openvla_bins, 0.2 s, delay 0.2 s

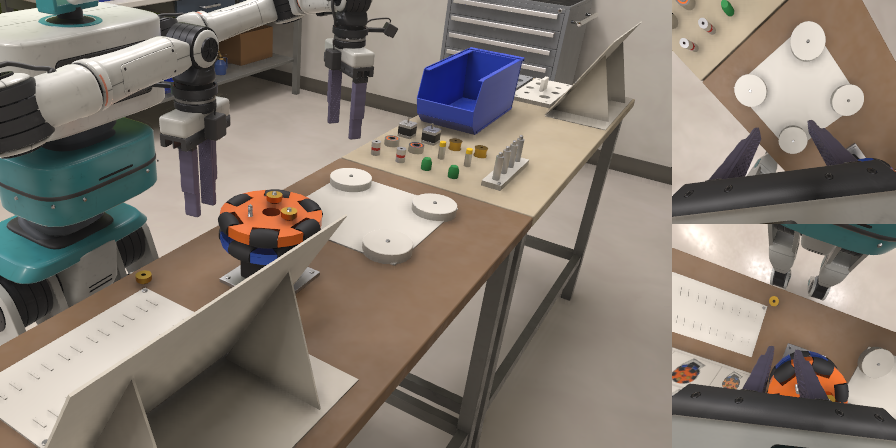R -224 -35 1075, -5 88 48, 37 -43 82, 37. L 16 -207 1352, -6 88 48, 45 45 -77, 87. Base. Camera 1520, 6 -87 -48

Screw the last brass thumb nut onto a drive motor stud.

104 150 139 133 65 94 73 128 128 128 128 128 128 173 128 128 128
